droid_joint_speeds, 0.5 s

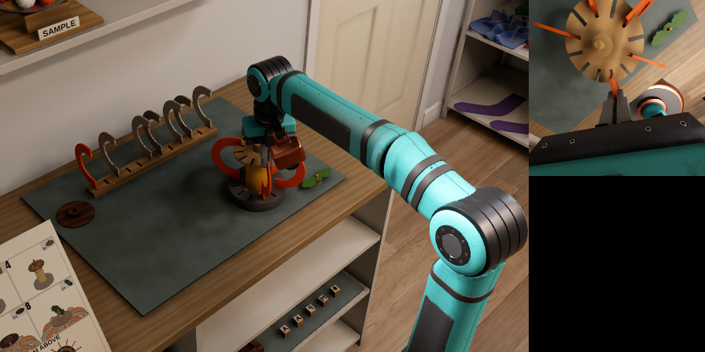R joints 0 -7 103 0 82 -158, 590 -4 174, 2 -1 -100, -39 -92 0, 3. Base. Camera -365 741 1176, 60 -46 -65, -59 -81 3

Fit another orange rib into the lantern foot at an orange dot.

[0.00, -0.01, 0.03, 0.01, -0.05, 0.00, 1.00, 0.000, 0.000, 0.000]
